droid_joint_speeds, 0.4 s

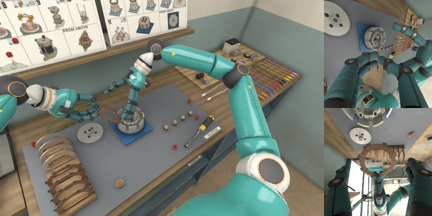R joints 128 67 -78 87 -44 66 45, 561 -41 227, -1 70 -72, -100 -1 0, 126, tips 0 -75 146, 12 74 146, -12 74 146. L joints 127 67 -75 87 -46 66 -43, 562 39 234, 1 -71 -71, 0 -71 71, 0, tips 0 9 145, 12 -7 146, -12 -7 146. Torso joints 344. Base. Camera 130 133 692, 50 -47 -73, -60 -79 9

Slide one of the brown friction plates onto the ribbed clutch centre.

[-0.03, -0.03, -0.01, 0.05, -0.04, -0.11, 0.05, 0.03, 0.000, 0.012, 0.002, 0.000, -0.012, 0.000, 0.000, -0.012, 0.000, 0.00, 0.00, 0.00, 0.00, 0.00, 0.00, 0.00, 1.00, 0.000, 0.000, 0.000, 0.000, 0.000, 0.000, 0.000, 0.000, 0.000, 0.000, 0.000, 0.000, 0.000]
